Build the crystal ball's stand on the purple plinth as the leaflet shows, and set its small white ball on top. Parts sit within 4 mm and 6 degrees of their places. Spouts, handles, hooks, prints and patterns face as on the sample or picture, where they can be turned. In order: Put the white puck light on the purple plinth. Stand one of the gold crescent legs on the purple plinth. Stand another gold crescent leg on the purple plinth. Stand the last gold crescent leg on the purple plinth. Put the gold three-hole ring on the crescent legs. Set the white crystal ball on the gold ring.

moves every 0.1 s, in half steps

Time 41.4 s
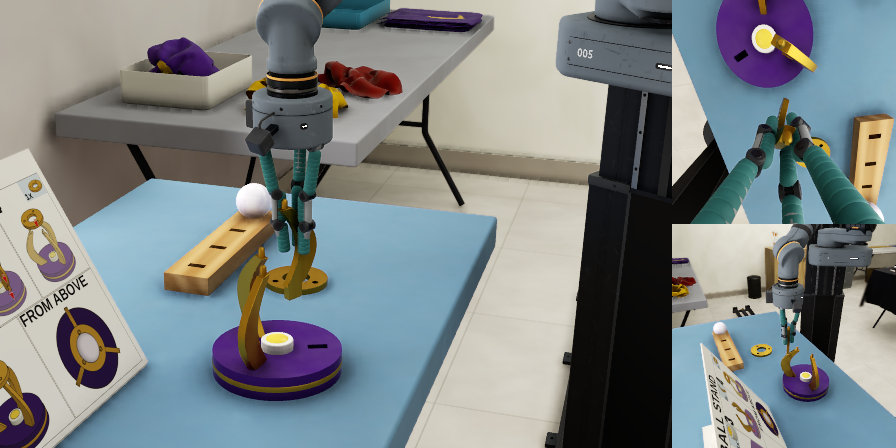C520 R491622569503600501404503472016e537516576

R519502452500538500500
R520502451500538500500
R517502451500538500500e519514472
R519502450500538500500
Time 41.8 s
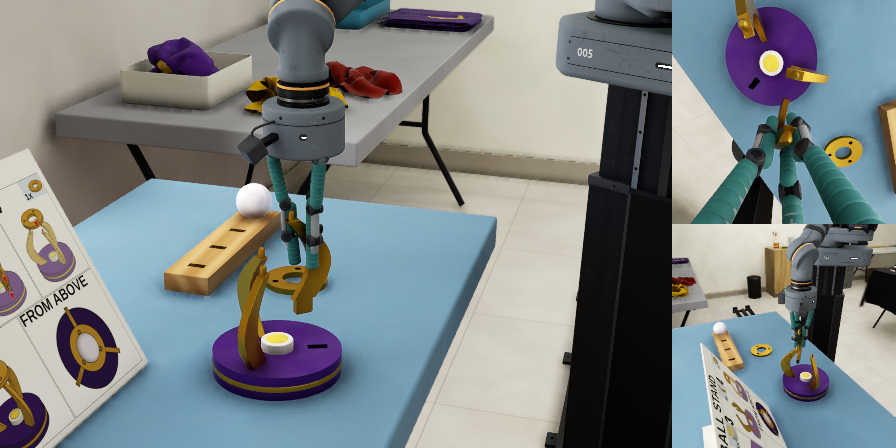C520 R495623558503600501400503501016e541518570

R519502452500536500500
R519504452500536500500
R517506454500536500500
R515504458500534500500
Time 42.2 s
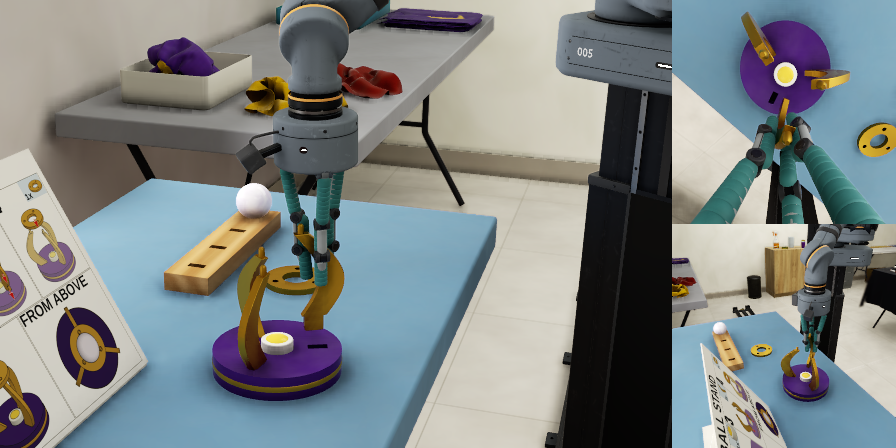C520 R499624548503600501404503528016e544520564

R511504469500524500500
R506504482500514500500
R502504493
R500502497500502500500
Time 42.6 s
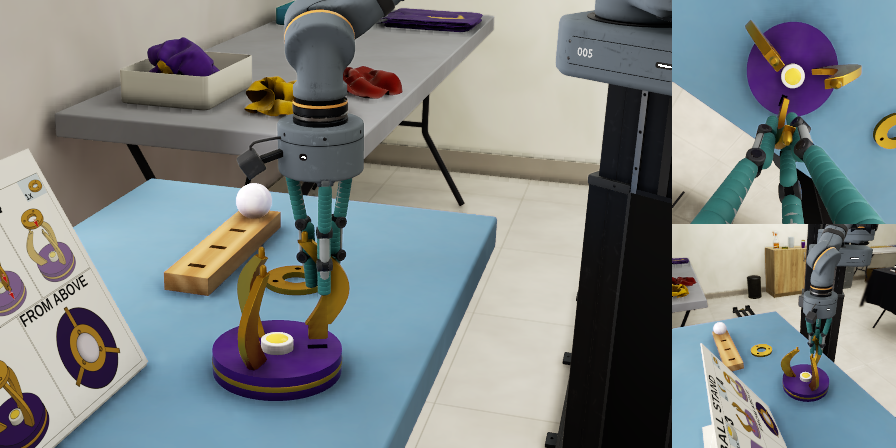C520 R500625544503600501407503537016e546521561

R500500500500502500500
hold
hold
hold
R500502500497498500500
